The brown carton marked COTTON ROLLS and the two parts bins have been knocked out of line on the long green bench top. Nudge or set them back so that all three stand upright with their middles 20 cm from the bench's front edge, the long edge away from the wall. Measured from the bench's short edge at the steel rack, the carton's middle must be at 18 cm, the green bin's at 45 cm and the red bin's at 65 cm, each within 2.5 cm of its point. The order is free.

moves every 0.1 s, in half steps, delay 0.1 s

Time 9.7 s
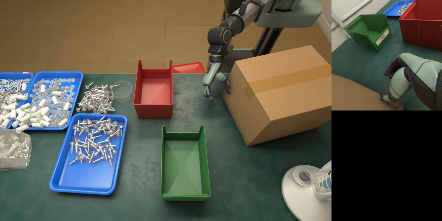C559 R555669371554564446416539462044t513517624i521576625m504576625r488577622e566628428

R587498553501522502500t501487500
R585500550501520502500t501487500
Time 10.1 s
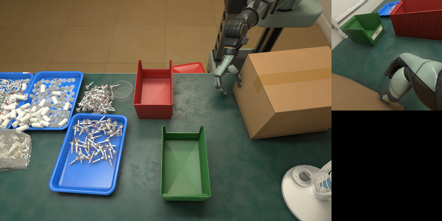C559 R567669379547564440412539472044t514517624i521576625m504576625r488577622e583628438

R569498530500516500500
R563498526501514502500
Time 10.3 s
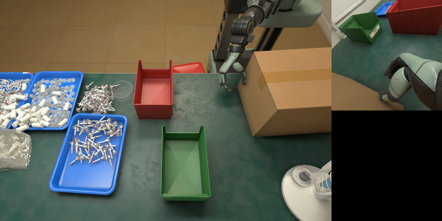C559 R572669383545564437411539476044t515517624i521576625m504576625r488577622e590628441

R556498520501512502500
R546500518501510502500
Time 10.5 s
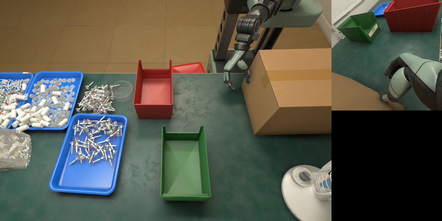C559 R577669385542564436410539480044t515517624i521576625m504576625r488577622e595628444

R534500510
hold
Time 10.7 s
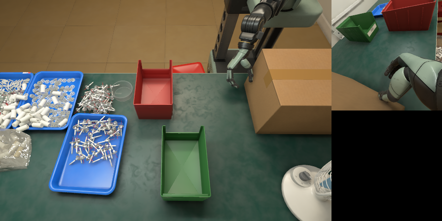C559 R580669386540564435410539482044t516517624i521576625m504576625r488577622e600627446

hold
hold
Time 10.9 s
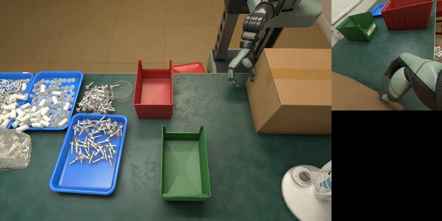C559 R581669387540564434410539483044t516517624i521576625m504576625r488577622e602628447

hold
R491492484499502503500t499488501
R475484469498504505500t498488501
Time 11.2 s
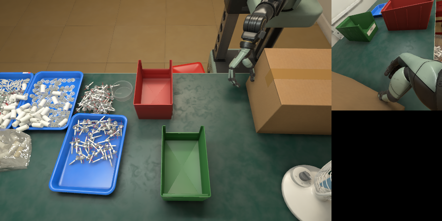C559 R581669387540564434409539483044t516517624i521576625m504576625r488577622e602628447

R447472448497506510500
R423462434498506512500t500494500
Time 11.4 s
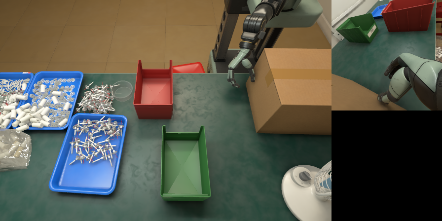C559 R579668384538564434409538484052t514509625i521576625m504576625r488577622e601627446

R405456422497508514500t501506500
R396452415497508514500t501510499
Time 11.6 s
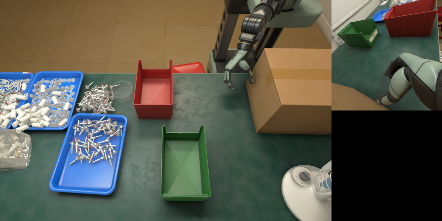C559 R572665379535565433407534485055t514506625i521576625m504576625r488577622e597625441

R393452412495510515500t501510499
R393452412495510515500
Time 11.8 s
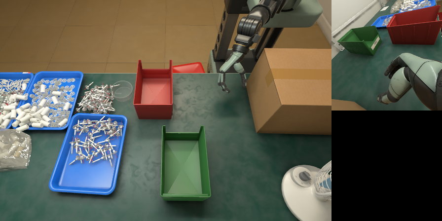C559 R564661372531566431406531487048t515513625i521576625m504576625r488577622e591623434

R391452413495510515500
R393452412495508515500
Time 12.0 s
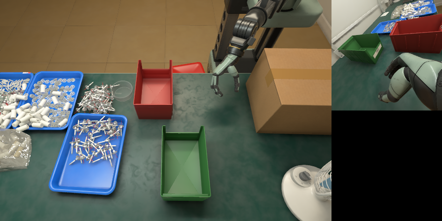C559 R554657365526566430404527489045t515516624i521576625m504576625r488577622e585620427

R391454413497508514500
R393456412497508514500
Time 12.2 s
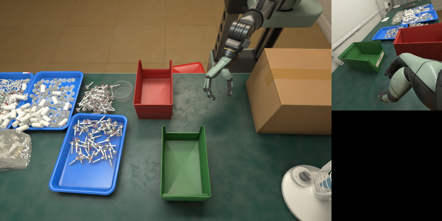C559 R548654359523566429403524491044t515517624i521576625m504576625r488577622e578618420

R393456412497510514500
R392458410495510515500
